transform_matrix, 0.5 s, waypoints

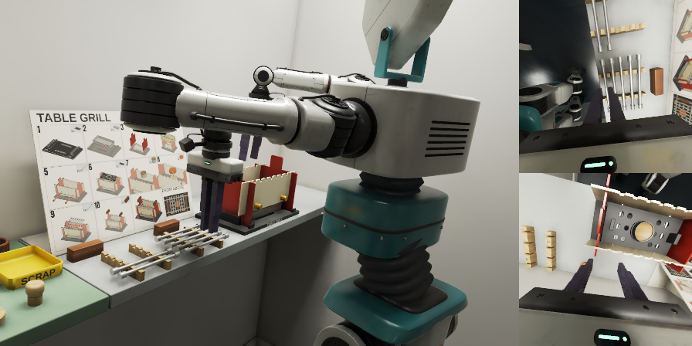R 573 -22 164, 6 3 -100, -33 95 1, 59. L 305 296 62, 0 0 -100, 96 27 0, 14. Base. Camera -436 818 397, 73 -65 -21, -64 -76 12
right matrix: -0.943 -0.326 0.063 0.573 -0.325 0.945 0.033 -0.022 -0.070 0.011 -0.997 0.164; gripper: 0.059
left matrix: -0.268 0.963 -0.005 0.305 0.963 0.268 -0.001 0.296 0.001 -0.005 -1.000 0.062; gripper: 0.014
base: 0.000 0.000 0.000

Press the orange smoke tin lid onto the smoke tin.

right matrix: -0.822 -0.505 0.265 0.685 -0.481 0.863 0.153 -0.058 -0.306 -0.002 -0.952 0.055; gripper: 0.071
left matrix: -0.268 0.963 -0.005 0.305 0.963 0.268 -0.001 0.296 0.000 -0.005 -1.000 0.062
base: 0.000 0.000 -0.001
